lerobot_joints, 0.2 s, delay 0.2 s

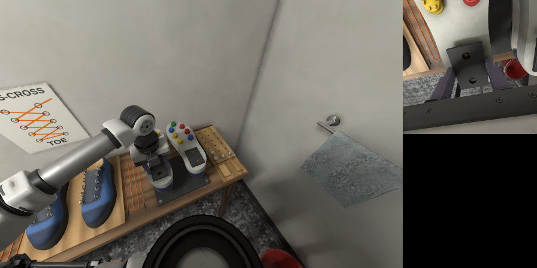R joints -99 96 79 135 78 93 116, 526 167 178, 0 0 -100, 45 -90 0, 55. Torso joints 660. Base. Camera 251 2 641, 70 1 -72, 2 -100 0
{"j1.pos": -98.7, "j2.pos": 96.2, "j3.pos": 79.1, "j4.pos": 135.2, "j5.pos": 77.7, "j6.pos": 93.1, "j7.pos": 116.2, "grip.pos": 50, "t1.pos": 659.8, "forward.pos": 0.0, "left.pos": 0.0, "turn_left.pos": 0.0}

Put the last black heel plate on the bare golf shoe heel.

{"j1.pos": -98.7, "j2.pos": 95.3, "j3.pos": 81.1, "j4.pos": 135.6, "j5.pos": 79.8, "j6.pos": 92.2, "j7.pos": 116.0, "grip.pos": 38, "t1.pos": 659.9, "forward.pos": -0.2, "left.pos": 0.0, "turn_left.pos": 0.0}
